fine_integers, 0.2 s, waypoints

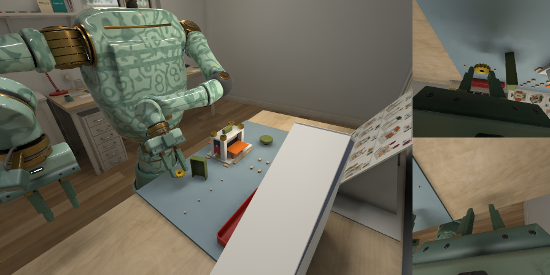R 368 -427 159, 0 0 -100, -8 -100 0, 34. L 380 -143 76, 59 -7 -80, 15 99 2, 32. Base. Camera 777 -423 450, -61 63 -49, 74 67 -7
36766,-42722,15907,-31360,1335,-41,3373,37979,-14334,7552,1890,24966,-412,3170,0,0,0

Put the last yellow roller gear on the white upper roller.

36756,-42717,15914,-31366,1337,-41,3373,38036,-13194,11022,1312,25408,-203,2183,-5,1,-2
